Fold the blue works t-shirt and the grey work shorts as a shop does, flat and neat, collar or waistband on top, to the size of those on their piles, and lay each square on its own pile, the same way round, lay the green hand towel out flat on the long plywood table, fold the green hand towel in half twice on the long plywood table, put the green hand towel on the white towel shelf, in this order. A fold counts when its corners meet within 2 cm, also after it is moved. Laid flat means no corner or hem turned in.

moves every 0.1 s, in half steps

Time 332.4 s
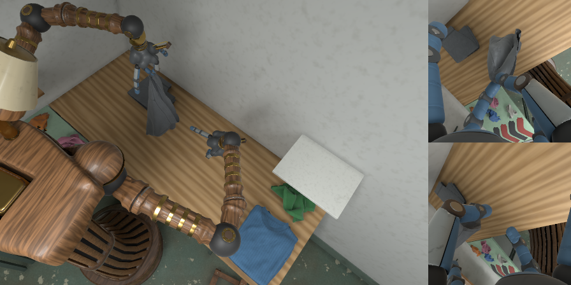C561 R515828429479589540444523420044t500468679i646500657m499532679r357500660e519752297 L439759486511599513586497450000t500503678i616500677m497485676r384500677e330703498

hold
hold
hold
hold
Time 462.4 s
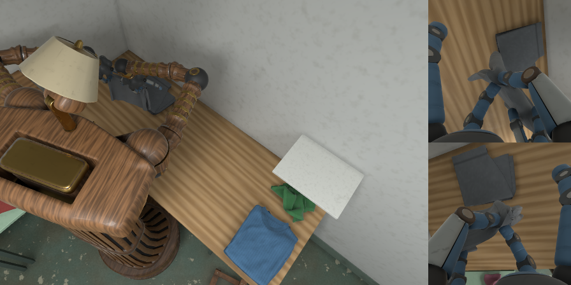C561 R407845538513593535488537408003t500488674i615500677m500511672r384500677e492756473 L359845556513593535512463592001t500509675i615500677m498489673r384500677e258754487

hold
hold
hold
hold
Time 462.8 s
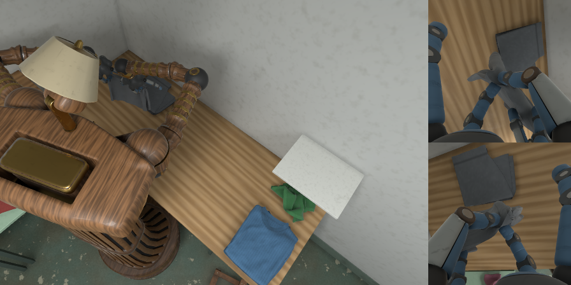C561 R407845538513593535488537408003t500488674i615500677m500511672r384500677e492756473 L359845556513593535512463592001t500509675i615500677m498489673r384500677e258754488

R504498500 L504496502
R509498504500502500500 L508496508500502500500
R513498510502504501500 L514498517503504499500
R519498517503504499500 L521498527503504499500
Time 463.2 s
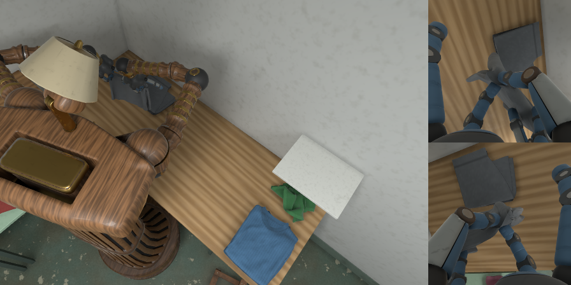C561 R409845540514592536486538408003t500488674i615500677m500511672r384500677e492756473 L361846559514592536514463592001t500509675i615500677m498489673r384500677e260755489

R524498526503506499500 L527496538503506499500
R528496532503508499500 L534496548503508499500
R530498535503508497500 L537498551504508500500
R532498536503508497500 L537498549505508498500
